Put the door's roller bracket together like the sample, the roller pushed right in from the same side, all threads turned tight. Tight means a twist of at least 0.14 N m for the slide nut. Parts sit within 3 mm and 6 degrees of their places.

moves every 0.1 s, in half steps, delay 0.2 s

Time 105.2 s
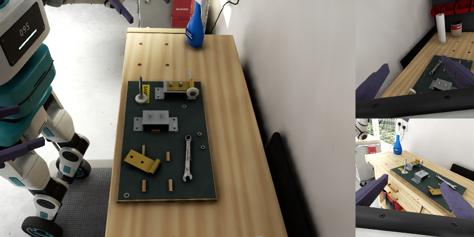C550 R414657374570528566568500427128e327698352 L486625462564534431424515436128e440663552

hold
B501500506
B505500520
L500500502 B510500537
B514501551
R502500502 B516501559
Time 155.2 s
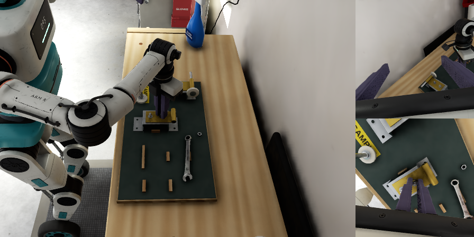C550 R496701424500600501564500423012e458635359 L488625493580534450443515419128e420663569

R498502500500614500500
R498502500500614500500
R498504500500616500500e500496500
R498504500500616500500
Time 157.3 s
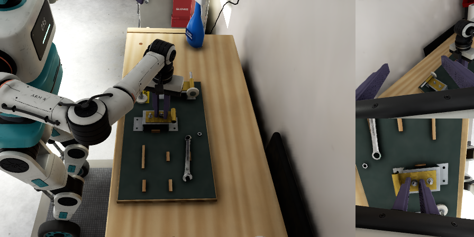C550 R496702424500600500400500507020e458634359 L488625493580534450443515419128e421663569

R500500500500384500500
R500500500500384500500
R500500500500384500500
R500500500500384500500
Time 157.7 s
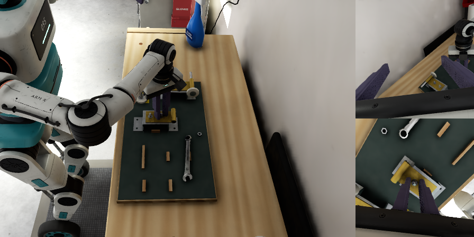C550 R496701424500600500430500429020e458635359 L488625493580534450443515419128e421663569

R500500500500384500500
R500500500500386500500e500494500
R500500500500386500500
R500498500500384500500
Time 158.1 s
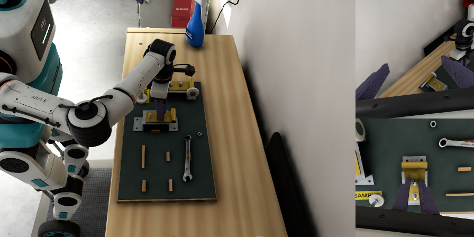C550 R496702424500600500509500400020e458635359 L488625493580534450443515419128e421663569

R500500500500384500500
R500500500500384500500
R500500500500384500500
R500500500500384500500
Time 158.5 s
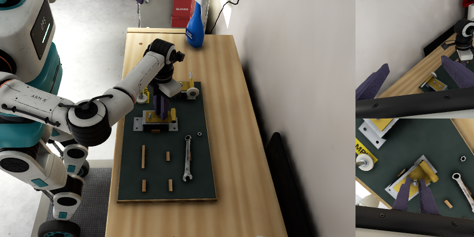C550 R496701424500600500582500443020e458636359 L488625493580534450443515419128e420663569

R500500500500386500500
R500500500500386500500
R500500500500384500500
R500500500500384500500
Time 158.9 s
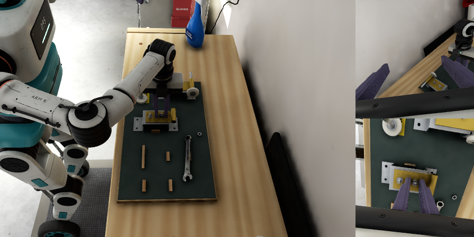C550 R496701424500600500596500526020e458636359 L488625493580534450443515419128e420663569

R500500500498384500500
R500500500498384500500e502496504
R500500500500384500500
R500500500500386500500
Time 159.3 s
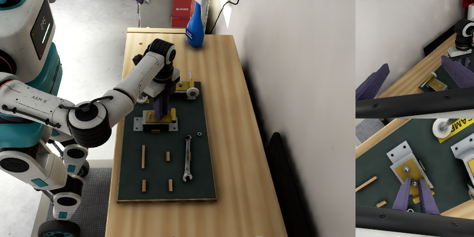C550 R496701424500600500541500591020e458636360 L488625493580534450443515419128e420663569

R500500500500394500500
R500500502500432502500
R500500500
R500500500500496500500
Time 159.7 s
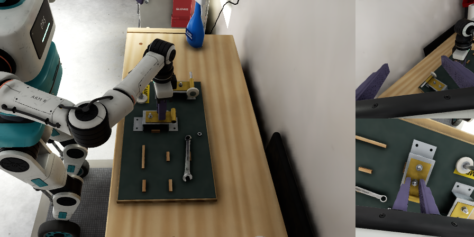C550 R496701424500600500471500596020e458636359 L488625493580534450443515419128e420662569

hold
hold
R500500500500502500489
hold
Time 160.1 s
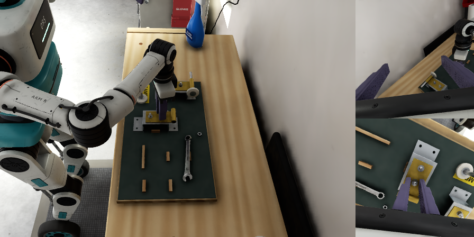C550 R496701424500600500469500595020e458636359 L488625493580534450443515419128e420662569

hold
hold
R500500500500508500500
R500500500500548500497
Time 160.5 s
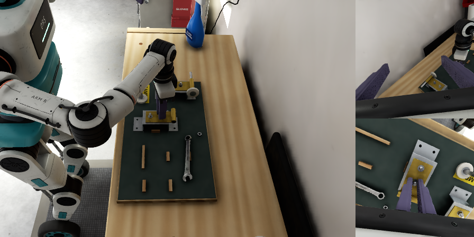C550 R496701424500600500470500595012e458636359 L488625493580534450443515419128e420662569

R500500500500592500505
R500500500500610500500e500494502
R500500500500614500500
R500500500500616500500
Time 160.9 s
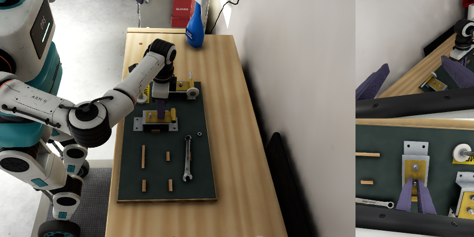C550 R496701424500600500526500597012e458636359 L488625493580534450443515419128e420663569

R500500498500616500500
R500500498500616500500
R500500498500616500500
R500502498500616500500
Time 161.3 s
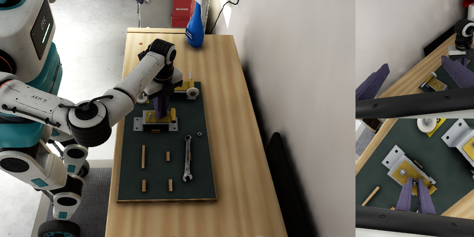C550 R496701424500600500591500542012e458636359 L488625493580534450443515419128e420663569

R500502498500616500500
R500502498500616500500e500496500
R500502498500616500500
R500502498500614500500
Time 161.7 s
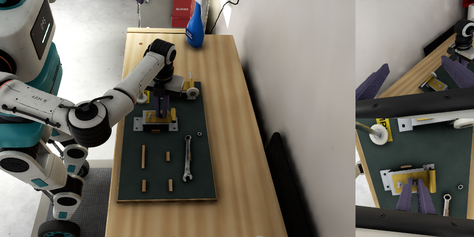C550 R496701424500600500590500457012e458636359 L488625493580534450443515419128e420663569

R500502498500614500500
R500502498500616500500
R500502500500616500500e502494504
R498502500500616500500
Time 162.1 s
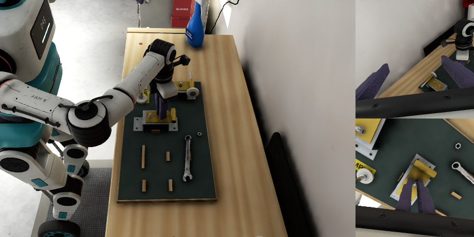C550 R496701424500600500525500403012e458636359 L488625493580534450443515419128e420663569

R498502500500616500500
R498502500500616502500
R500502500500616502500
R500502500500616500500
